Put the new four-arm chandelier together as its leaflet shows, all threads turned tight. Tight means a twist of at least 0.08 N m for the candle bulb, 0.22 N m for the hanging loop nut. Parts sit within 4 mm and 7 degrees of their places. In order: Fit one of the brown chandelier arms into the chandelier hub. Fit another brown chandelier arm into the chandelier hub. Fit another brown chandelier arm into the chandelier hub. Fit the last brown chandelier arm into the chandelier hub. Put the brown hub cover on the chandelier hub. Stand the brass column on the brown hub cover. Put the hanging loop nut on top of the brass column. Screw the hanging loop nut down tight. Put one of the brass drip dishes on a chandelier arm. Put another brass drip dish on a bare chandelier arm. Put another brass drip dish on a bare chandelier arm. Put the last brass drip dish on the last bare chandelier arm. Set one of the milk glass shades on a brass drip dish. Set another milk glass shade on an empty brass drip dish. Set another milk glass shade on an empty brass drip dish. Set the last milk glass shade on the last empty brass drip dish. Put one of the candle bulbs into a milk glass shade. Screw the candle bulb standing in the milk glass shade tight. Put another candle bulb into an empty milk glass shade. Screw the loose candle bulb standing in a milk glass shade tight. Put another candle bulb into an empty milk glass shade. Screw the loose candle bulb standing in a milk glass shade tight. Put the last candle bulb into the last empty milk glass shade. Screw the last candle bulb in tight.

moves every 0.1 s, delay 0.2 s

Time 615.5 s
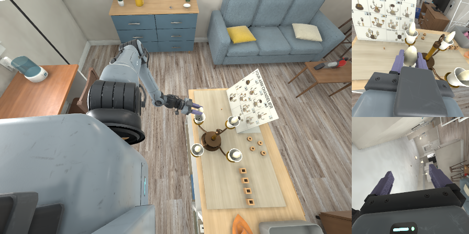C563 R619561146598482504516595526094e512513115 L545692355594533487487500401033e457598372 E585563

hold
hold
L500500500
hold
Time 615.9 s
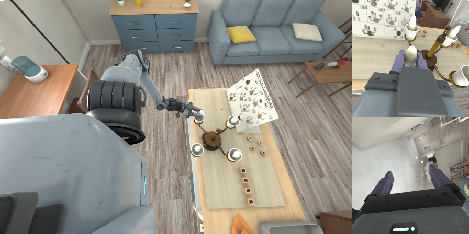C563 R619560146598482504516595526094e512513115 L546698355594533487487500401033e456605369 E585563

L500502500
L500504501500500499500
L500505500
L500506499
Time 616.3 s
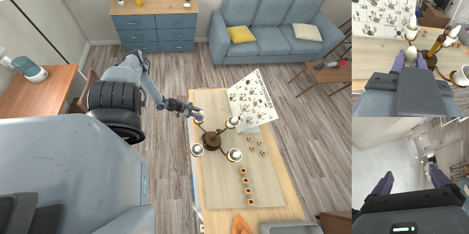C563 R619560146598482504516595526094e512513115 L546699355594533487487500401033e456605369 E585563

L500506500
L500505500
L500505500
L500505500
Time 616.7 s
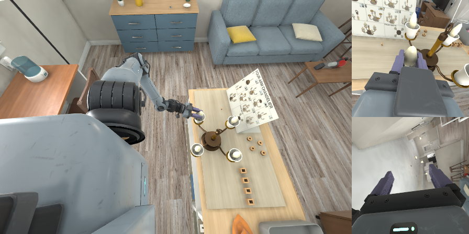C563 R619560146598482504516595526094e512513115 L546702355594532487487500401033e456608367 E585563

L500503500
hold
hold
L500501500500500500518
hold
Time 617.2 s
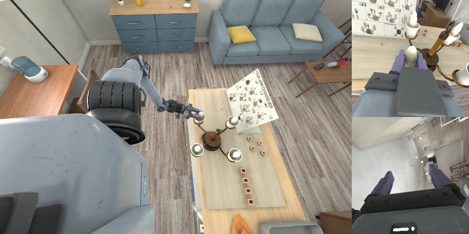C563 R619561146598482504516595526094e512513115 L546703355594532487486499401033e456610366 E585563

hold
hold
hold
hold
L500501500501500504500
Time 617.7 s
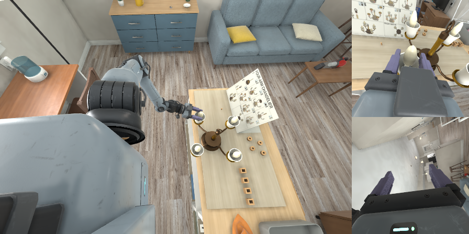C563 R619560146598482504516595526094e512513115 L546703355594532487486499401051e456610366 E585563

L501502500503500516500
L501502501504500527500
L500501502504499532500
L497503499503497533500
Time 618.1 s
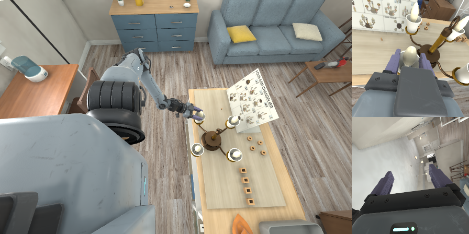C563 R619560146598482504516595526094e512513116 L547704355587547488487500401051e457604370 E585563

L497503499503494532500
L497502500502490530500
L497501501500485529500
L498501501498480529500e521516496
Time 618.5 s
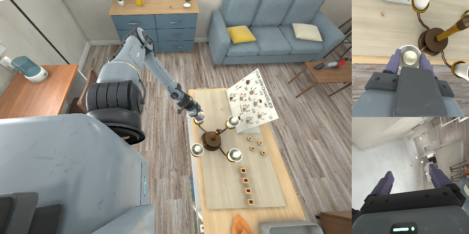C563 R619560146598482504516595526094e512513115 L545705355556582496494500400051e463588376 E585563

L499501501495474528500
L499501500492467528500
L497501499491458524500
L499500498494449513500
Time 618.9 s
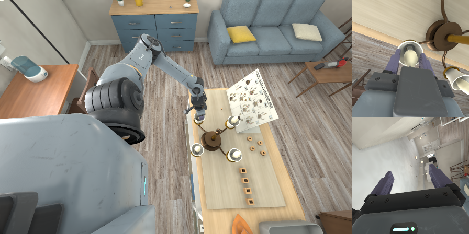C563 R619560146598482504516595526094e512513115 L544705356518598503528498404051e471593374 E585563

L499501498498451504500
L499501499500465501500
L500501499500481500500
L501501500500492500500
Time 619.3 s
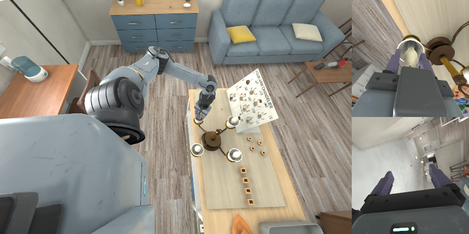C563 R619561146598482504516595526094e512513115 L543705356500600500583500444051e479603370 E585563

hold
hold
hold
L500500499500500500496
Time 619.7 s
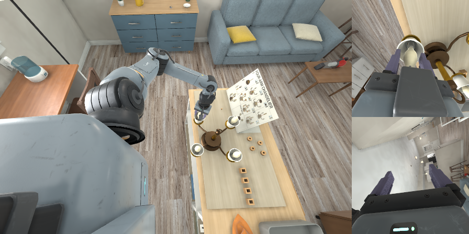C563 R619560146598482504516595526094e512513115 L544706356500600500589500454051e479604369 E585563

hold
hold
hold
L500500500500501500496
hold
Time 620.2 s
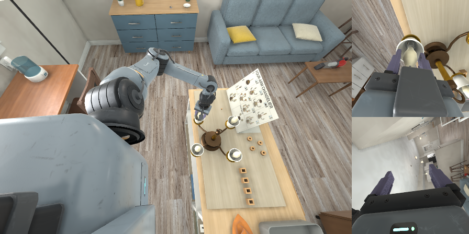C563 R619560146598482504516595526094e512513115 L544706355500600501589500454047e479604369 E585563

L500500500500500500496
hold
L500500500500500500496
hold
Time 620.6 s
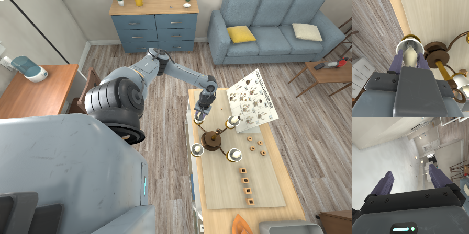C563 R619560146598482504516595526094e512513115 L544706355500600501589500454039e480604369 E585563

L500500500500500500496
hold
hold
L500500501500500500496
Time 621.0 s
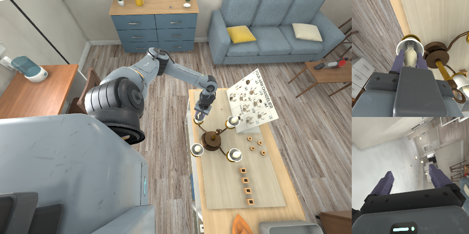C563 R619560146598482504516595526094e512513115 L544706355500600501589500454034e480604369 E585563

L500500500500510500500
L500500500500532500500
L500500500500549500500
L499500500500554500500
L499500500500555501500e505491503
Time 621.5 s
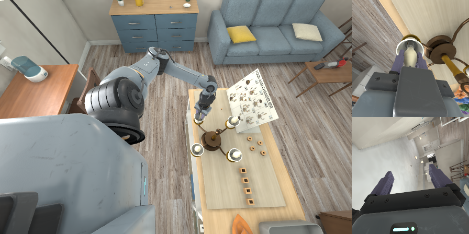C563 R619560146598482504516595526094e512513115 L544706355500600501569500428033e480603369 E585563

L500500500500555501500
L500500500500555501500
L499500500500555501500
L500500500500555500500
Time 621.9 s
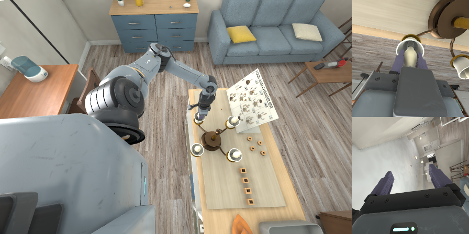C563 R619560146598482504516595526094e512513115 L544706355500600500492500400033e481600371 E585563

L500500500500555500500
L500500500500555500500
L500500500500554501500
L500500500500554501500
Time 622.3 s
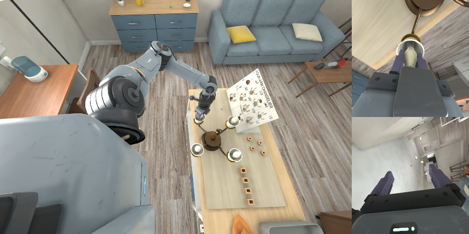C563 R619560146598482504516595526094e512513115 L544706355501600500421501439033e482598371 E585563

L499500499500555501500
L499501499500555500500
L499501500500555500500
L500501500500555501500
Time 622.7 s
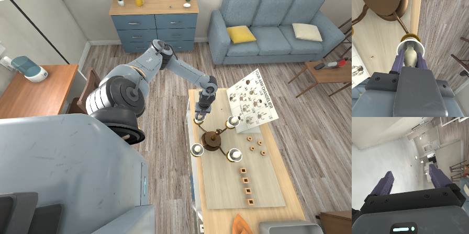C563 R619560146598482504516595526094e512513115 L544706355501600500402501518033e483597371 E585563

L500501500501555501500
L500500499501555501500
L499501500501555500500
L500501500500555500500e505494501
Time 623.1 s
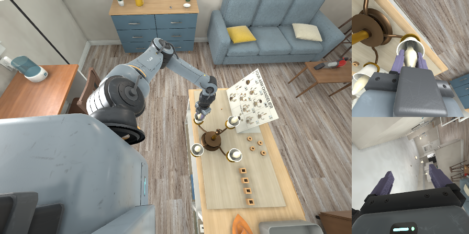C563 R619560146598482504516595526094e512513115 L544706355501600500448500585033e484595372 E585563

L500501500500555501500
L500500500501555500500
L500500499500555500500
L500501500500555500500
